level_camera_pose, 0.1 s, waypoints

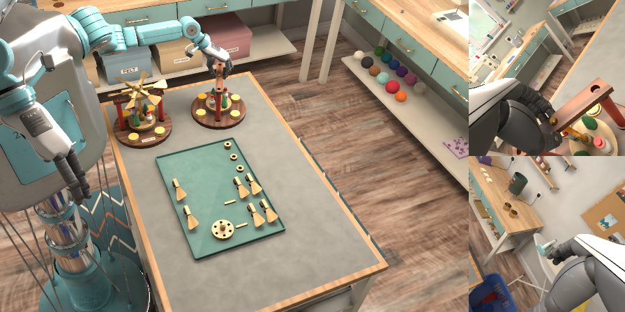R -266 593 500, 0 100 0, 71 0 -71, 96, tips 15 -12 123, 21 106 124, 4 106 125. L -13 1032 1393, 2 100 1, -100 2 -5, 21, tips 15 -30 124, 24 -66 125, 7 -67 125. Base. Camera 1208, 3 73 68, 100 -4 0
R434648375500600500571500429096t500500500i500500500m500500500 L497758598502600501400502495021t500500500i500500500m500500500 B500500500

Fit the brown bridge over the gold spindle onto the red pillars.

R433648375500600500571501430096 L497761598502600501400502495007t501489497i499506499m499506498
